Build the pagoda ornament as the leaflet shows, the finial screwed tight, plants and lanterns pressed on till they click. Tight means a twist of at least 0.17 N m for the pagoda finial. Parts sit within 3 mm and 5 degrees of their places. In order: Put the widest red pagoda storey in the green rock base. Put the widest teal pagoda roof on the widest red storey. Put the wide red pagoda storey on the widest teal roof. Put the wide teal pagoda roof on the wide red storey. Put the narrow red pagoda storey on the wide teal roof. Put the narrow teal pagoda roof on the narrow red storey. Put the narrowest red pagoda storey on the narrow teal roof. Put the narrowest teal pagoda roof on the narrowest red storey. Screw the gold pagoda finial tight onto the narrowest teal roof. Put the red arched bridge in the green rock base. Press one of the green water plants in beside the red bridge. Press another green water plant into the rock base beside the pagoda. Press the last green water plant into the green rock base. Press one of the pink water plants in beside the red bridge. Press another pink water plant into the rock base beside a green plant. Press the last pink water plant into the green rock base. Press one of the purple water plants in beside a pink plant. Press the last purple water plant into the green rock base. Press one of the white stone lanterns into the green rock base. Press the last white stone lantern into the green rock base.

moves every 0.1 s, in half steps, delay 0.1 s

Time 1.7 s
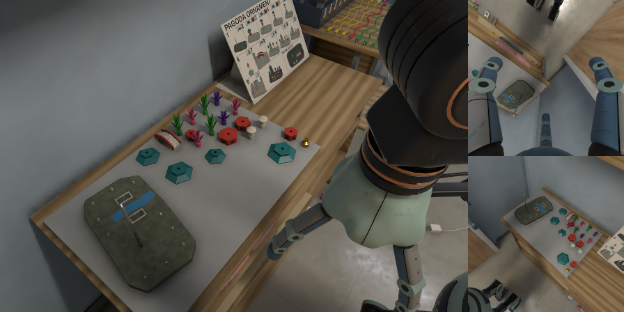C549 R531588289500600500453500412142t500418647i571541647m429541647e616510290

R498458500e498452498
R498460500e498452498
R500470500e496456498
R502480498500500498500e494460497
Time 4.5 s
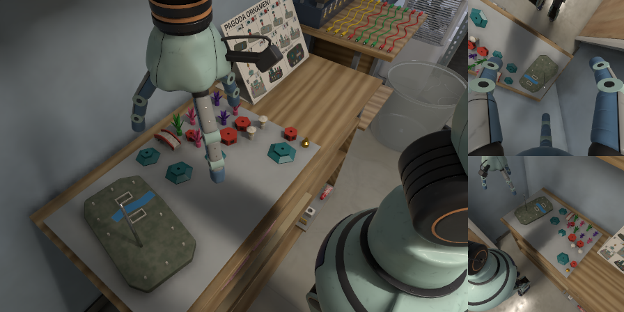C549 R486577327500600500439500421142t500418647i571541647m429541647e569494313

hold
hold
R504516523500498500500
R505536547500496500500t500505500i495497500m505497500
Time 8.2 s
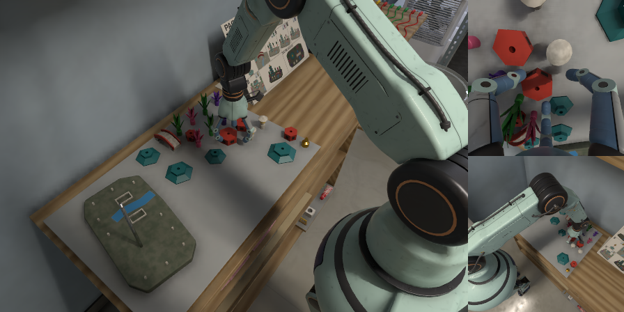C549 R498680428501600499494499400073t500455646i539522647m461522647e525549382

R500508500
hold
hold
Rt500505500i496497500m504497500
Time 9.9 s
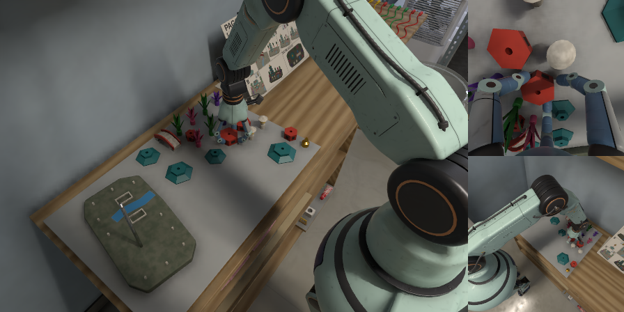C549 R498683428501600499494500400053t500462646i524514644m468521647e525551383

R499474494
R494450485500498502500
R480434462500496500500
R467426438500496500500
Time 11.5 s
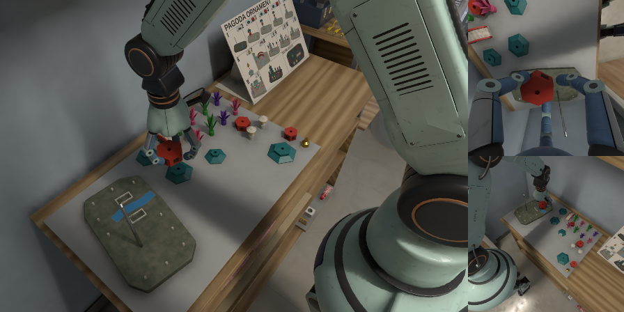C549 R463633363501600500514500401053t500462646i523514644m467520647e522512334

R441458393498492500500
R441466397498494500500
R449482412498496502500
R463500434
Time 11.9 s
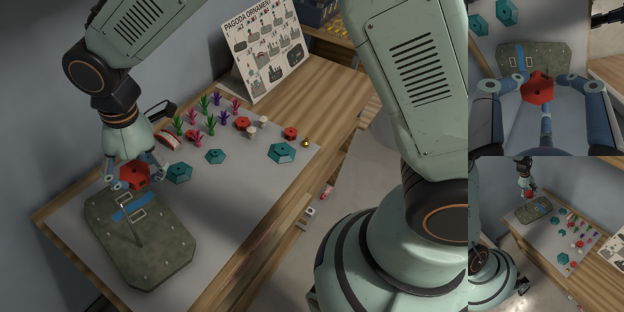C549 R450624341501600501519500402053t500462646i523514644m467520647e519512324

R478512459498498500500
R492516485
R496512498
R500506500500500502500
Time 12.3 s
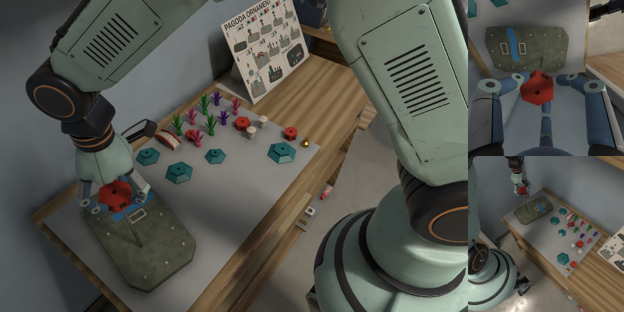C549 R446627333501600500520500402053t500462646i523514644m467520647e515514323

hold
R500500500
hold
hold
R502502500500500498500
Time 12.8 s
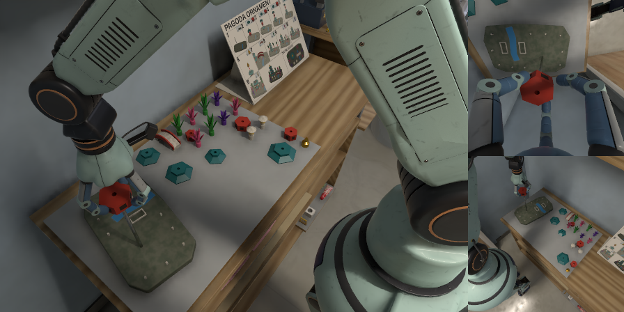C549 R446627333500600500520500402053t500462646i523514644m467520647e515514323

R504506500498500496500
R502508500
R500510502
R500512500
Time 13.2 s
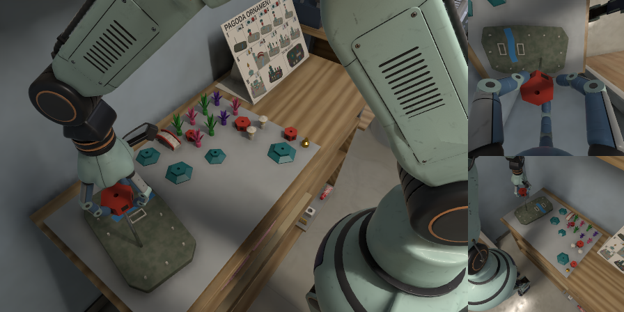C549 R446629333502600499520499402053t500462646i523514644m467520647e514515323

R500512500
R500516500
R500524500
R500532500
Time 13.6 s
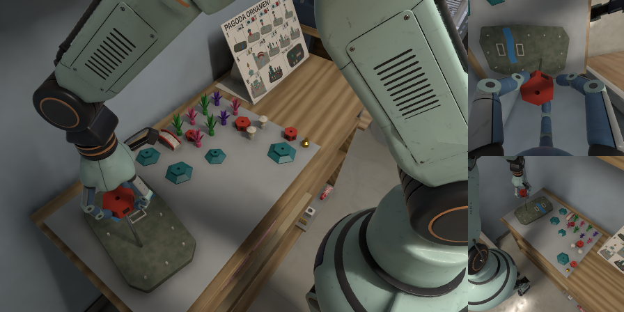C549 R446632333502600499520499402053t500462646i523514644m467520647e512516323

R500542500
R500554500
R502560500
R502560500
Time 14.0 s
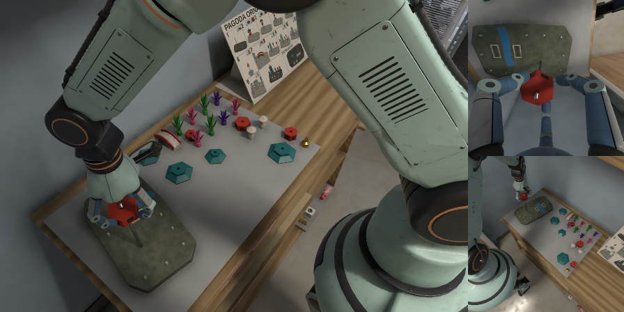C549 R446641333502600499520499402053t500462646i523514644m467520647e508520324

R500554500
R500544500m506490498
R500534500
R502524500
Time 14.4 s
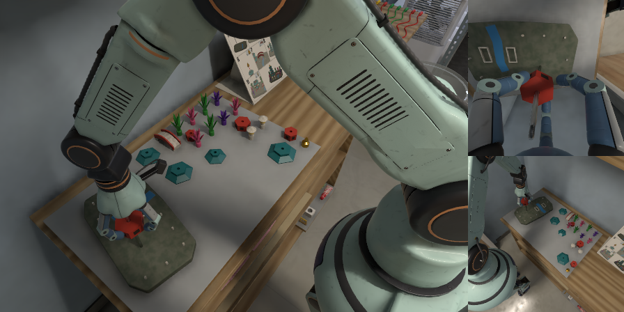C549 R446653333502600499520499402053t500462646i523514644m467520647e503526325

R500516500t500506499m505493499
R500508500t500502500m502498500
Rt500499500i501501500m500501500
R500500500t500497500i503502500m498501500
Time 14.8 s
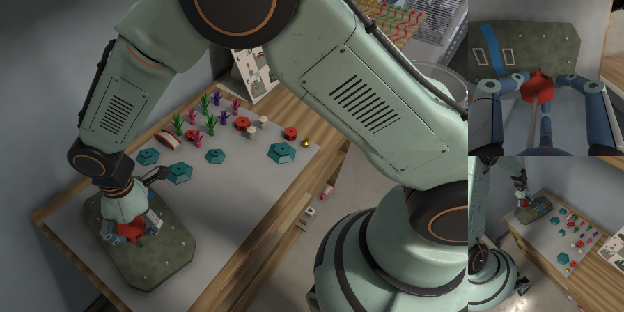C549 R446657333502600499520499402055t500461647i523514644m466520647e501528326

Rt500495499i505503500m496502499
Rt500492500i513507502m493503500
Rt500495500i513507502m496502500
Rm498501500
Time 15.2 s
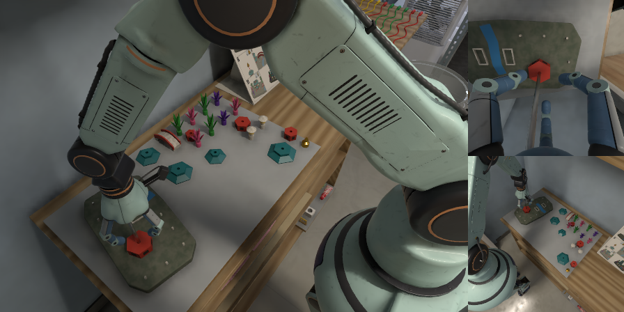C549 R446657333502600499520499402065t500456646i529517645m462522647e501528326

hold
Ri503502500
Ri502501500
hold
hold
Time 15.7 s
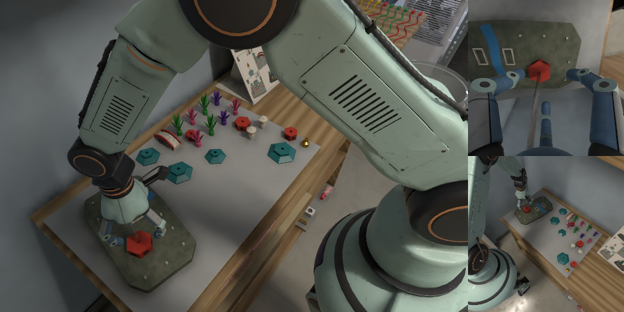C549 R446657333502600499520499402076t500454646i540523646m460523647e501528326

R506480503500502500500
R515462506500504500500
R542462517500508500500
R569474528500514500500t500505500i496498500m504497499
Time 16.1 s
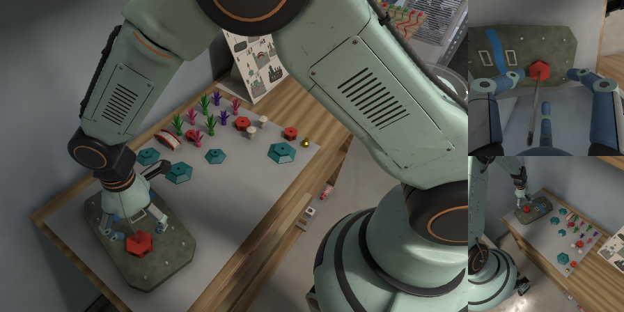C549 R451651335502600499517499401076t500454646i540523646m460523647e506523326

R590482542500518500500
R601490551500522498500t500505500i496498500m504497500
R606496560500528498500t500505500i496498500m504498500
R605502566502530500500t500502500i498498500m502499500
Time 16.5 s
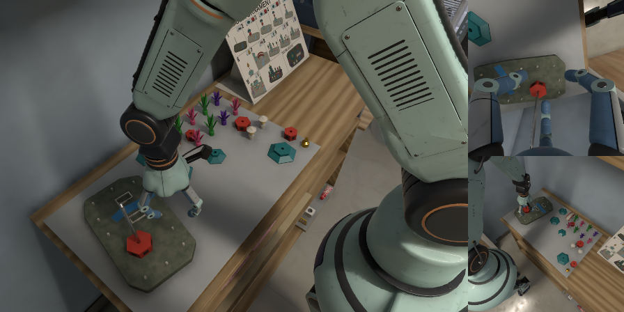C549 R469649344501600499503499400067t500459646i536521646m464520646e515516330

R603506572502532500500t500505499i493496499m507496499
R601508573500534498500t500502500i498499500m502499500
R594512577500534498500t500505499i494497499m506497499
R592514580502534498500t500499501i501501501m498501501
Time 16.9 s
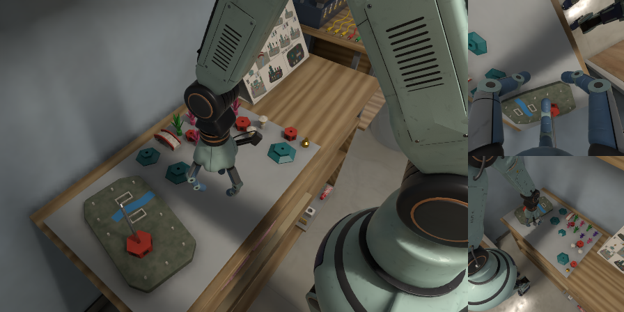C549 R494650362500600499475499403056t500464646i531518646m469518646e528510340

R591518584502536498500
R587520588502536498500
R585522592502534498500t500499500
R580524595502532498500i501500500
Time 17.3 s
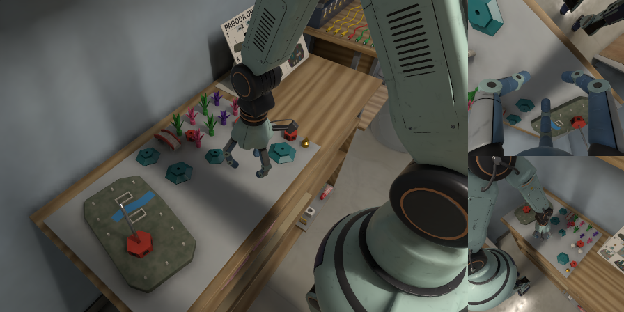C549 R514654380500600499450499413059t500462647i532519647m467519647e535512353

R576528597502532498500
R572532600502530500500
R565536602502526500500
R558540597502522498500
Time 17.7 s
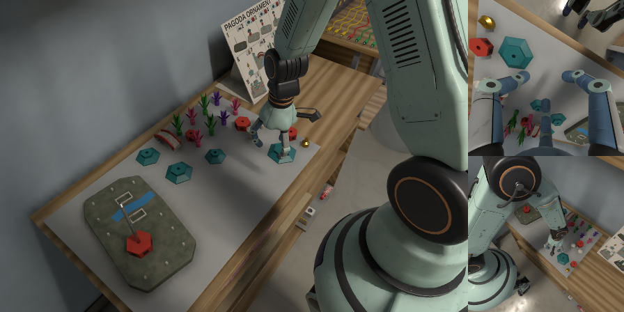C549 R529661401499600499432499427060t500462647i533519647m467519647e543519368

R544546579502518498500
R530546560502514498500
R514538534
R503526512502502500500
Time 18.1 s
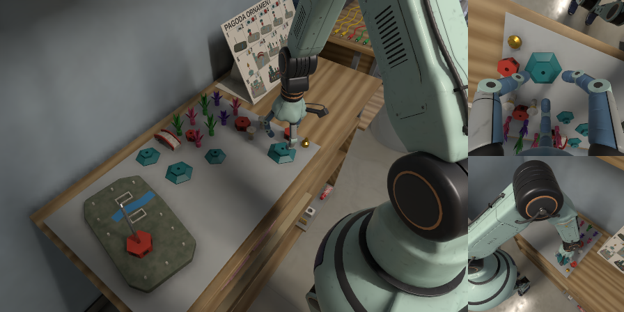C549 R536670414500600499425500434060t500462647i533519647m467519647e546529379

R500514502
R500508500
R500504500500500500500
hold
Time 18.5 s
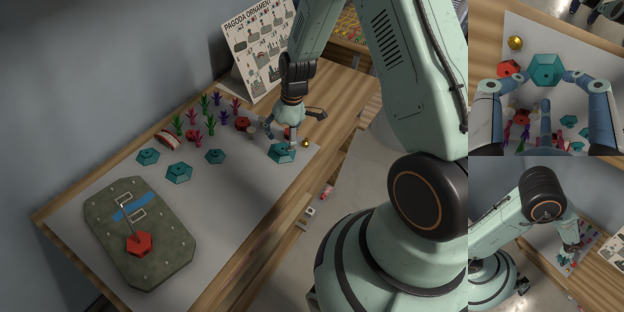C549 R536672415500600500425500434060t500462647i533519647m467519647e546530380

hold
R500508500
R500518500
R500530500
R500536500
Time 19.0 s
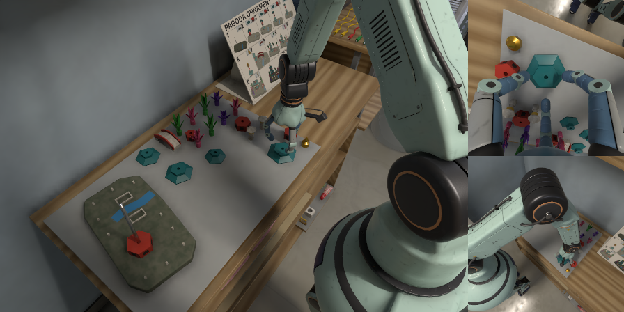C549 R536675415500600500425500434060t500462647i533519647m467519647e545534382

R500532500
R500526500
R500516500
R500510500
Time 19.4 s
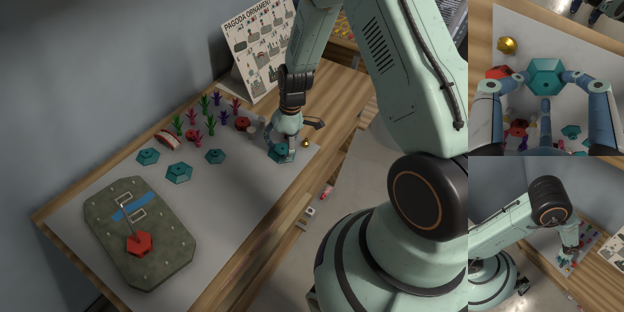C549 R536682415500600499425500434060t500462647i533519647m467519647e544538385

hold
hold
Rt500505500i495497500m505498500
hold
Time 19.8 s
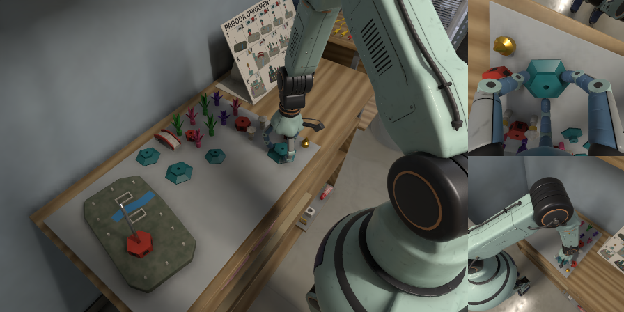C549 R536683415500600500425500434060t500462647i533519647m467519647e544538385

Rt500505500i495497500m505498500
Rt500505500i495497500m505497500
Rt500505500i495497500m504497500
Rt500505500i498499500m501499500
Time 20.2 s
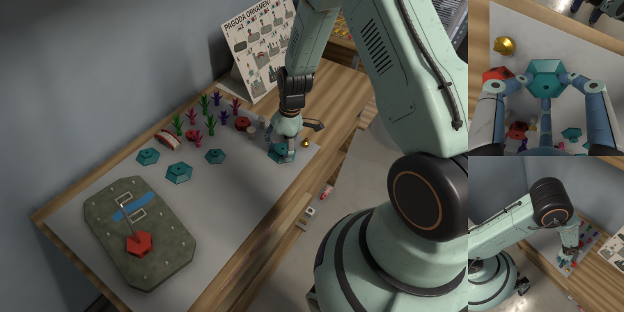C549 R536682415500600500425500434047t500469647i527515647m473516647e544538385

Rt500503499i495497498m505497498
Rt500508497i489494496m511493496
Rt500513495i483490493m517490493
Rt500513495i482490492m518490492
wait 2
R494474495t500511496i485492494m515492494
R487448489500498500500t500509497i487493495m513493495
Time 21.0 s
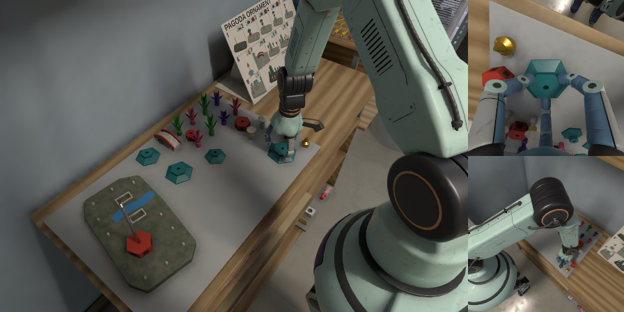C549 R536682414500600500425500434043t500471646i525515647m474515646e544538385

R467436472500494500500t500508497i488493495m512494496
R445430454500492500500i489494496m511494496
R428428440500490500500t500508497i490495496m510495496
R419430431498488500500t500507498m510495497
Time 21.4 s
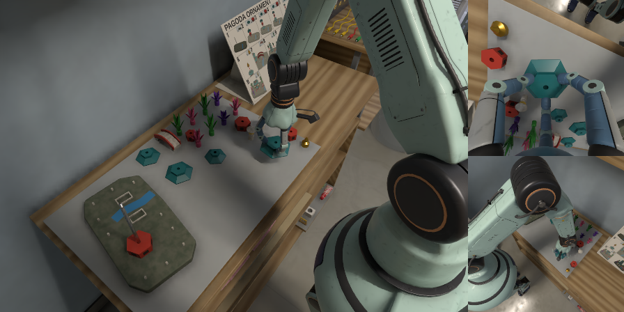C549 R525665405500600501429500430044t500470646i526514647m474515646e539524371

R417436429498486500500
R414438426498484500500i491495497m509495497
R412440426498484500500
R412442424498484502500
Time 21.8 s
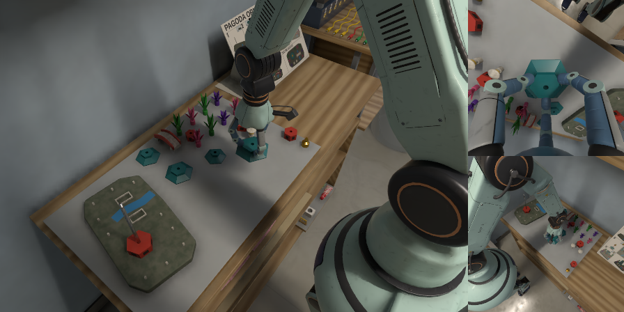C549 R509653391501600500436501423044t500470646i526515646m474515647e535516358

R410444424498482502500
R408444422498480502500
R410448424498482500500
R408450424498484500500
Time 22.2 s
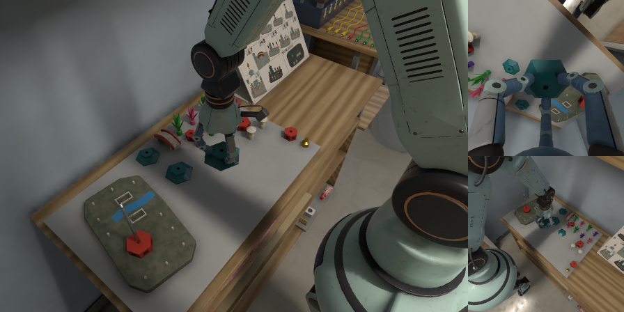C549 R489641374500600500447500415044t500470646i526515647m474515647e531510343

R406452421498482502500
R408456422498482502500
R406458421500484502500
R406460421498486502500
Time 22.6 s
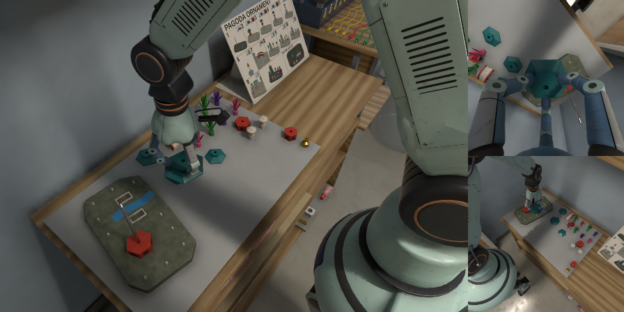C549 R469630357501600501458501409044t500470646i526515647m474515647e528508333

R406464421498488500500
R410472424498488500500
R423488433498490502500
R441502449500494502500
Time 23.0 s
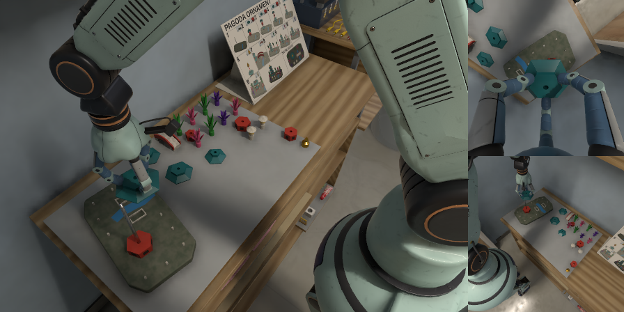C549 R447623339501600500468501405044t500470646i526514647m474515647e518512325

R465512470
R485516488498498502500
R494512497
R498506500
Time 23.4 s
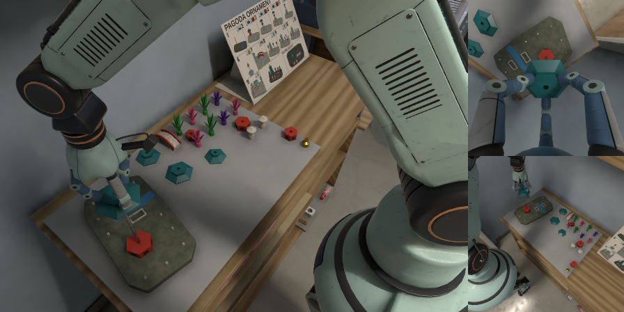C549 R442626335500600500469500405044t500470646i526514647m474515647e514515323

hold
hold
hold
R502502502
R502506502
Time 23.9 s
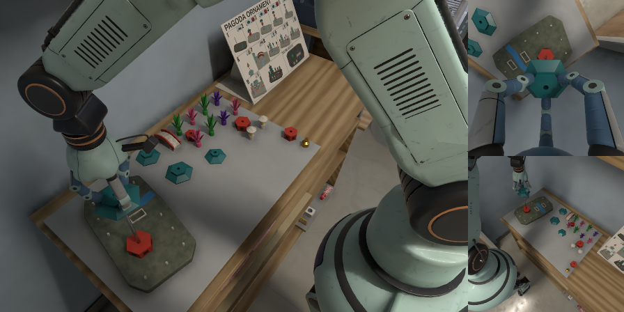C549 R442627335500600500469500405044t500470646i526514647m474515647e513515323

R502508500500500502500
R500510500
R500512500t500506498i491496497
R500514500
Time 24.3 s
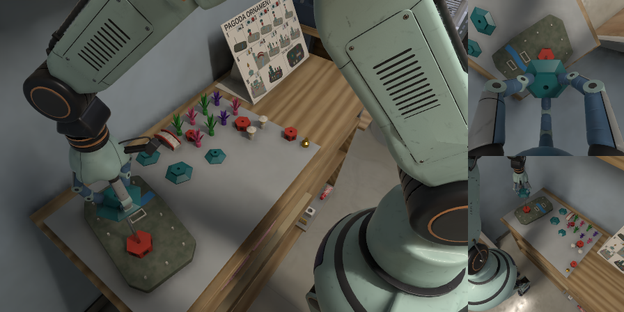C549 R442629335499600500469499405044t500470646i526514646m474515647e513516324

R500516500
R500522500
R500534500
R500544500
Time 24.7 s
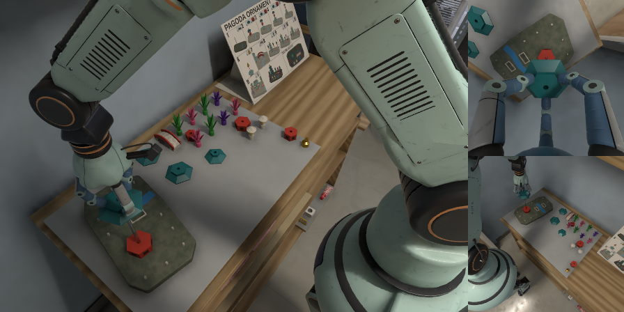C549 R442632335499600500469499405044t500470646i526515646m474515647e511517324

R500556500
R500562500
R500560500
R502554500502500500500
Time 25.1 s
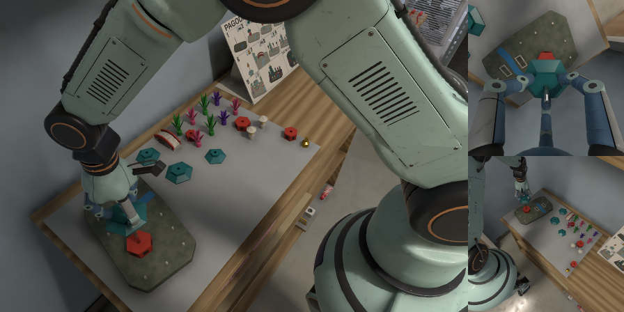C549 R442646335499600500469499405044t500470646i526515646m474515647e504524325

R502546500
R500534500
R500526502
R500518500t500505499i493497498m506496498
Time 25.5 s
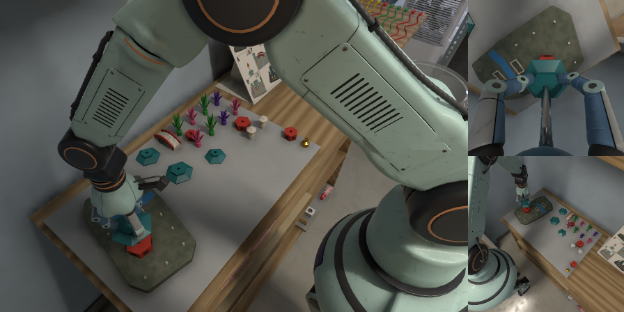C549 R442654335499600500469500405044t500470646i526515646m474516647e501528326

R500508500t500501499i498499499m502498499
Rt500499500i501500500m499500500
Rt500497500i503501500m498502500
Rt500495500i504502500m496503500
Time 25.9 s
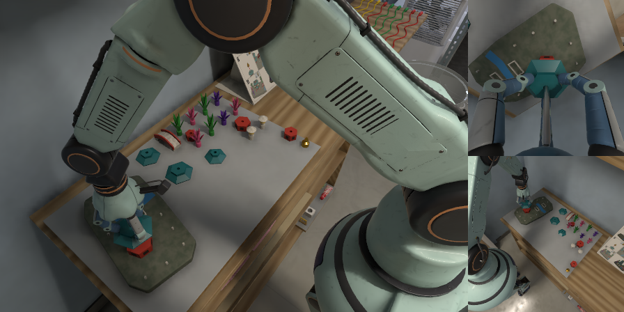C549 R442657335499600500469500405046t500469646i526516647m473516647e500529326

Rt500494500i507504500m495503500
Ri505503500
hold
Rt500499500
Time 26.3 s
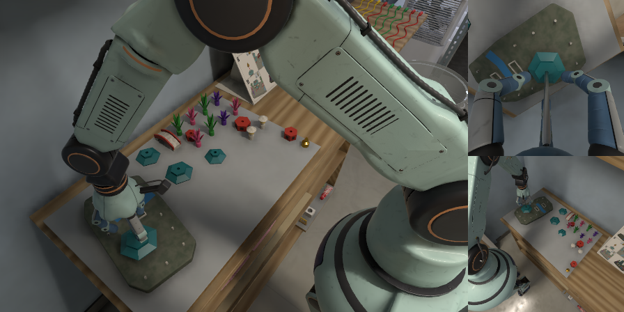C549 R442657335499600500469500405058t500463646i532519647m468519647e500529326

hold
hold
R503482506500504500500
R508462515500508500500
R524462541498514500500
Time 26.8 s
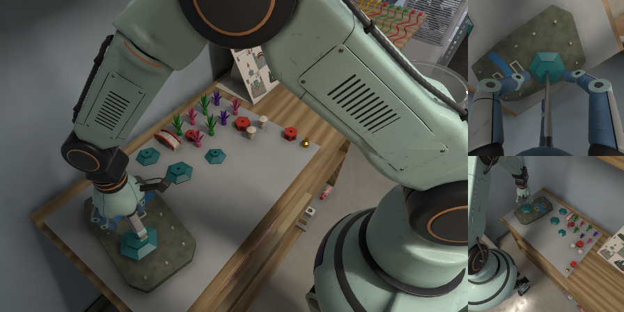C549 R443654336499600501467500405060t500462646i533519647m467519647e501528326

R539472569498522500500
R552484592500534500500
R559492603500542502500
R563498607498548502500
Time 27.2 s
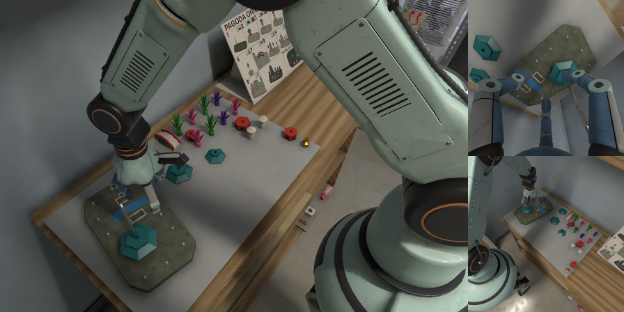C549 R452649352498600500449499414060t500462646i533519647m467519647e508522333

R562502609498554500500
R562506611498558500500
R562510611498560500500
R563512607498562500500
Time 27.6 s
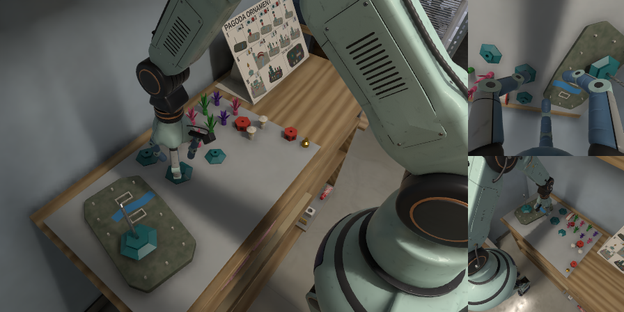C549 R466650376497600498418496443060t500462646i533519647m467519647e515521345

R563514607498562500500
R562516609498564500500
R561518607498562500500
R561520605498560500500
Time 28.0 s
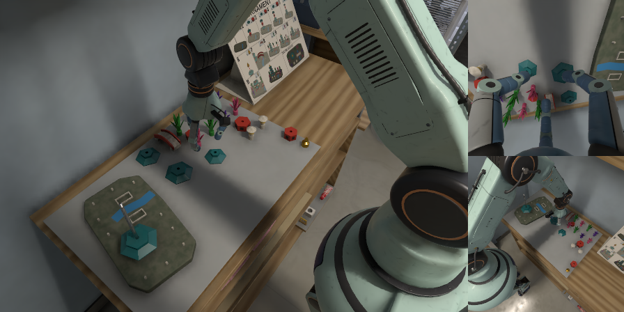C549 R480653400496600497401496488060t500462646i533519647m467519647e522525358

R562524609498560500500
R562526609498558500500
R559530605498552500500
R559536603498548500500
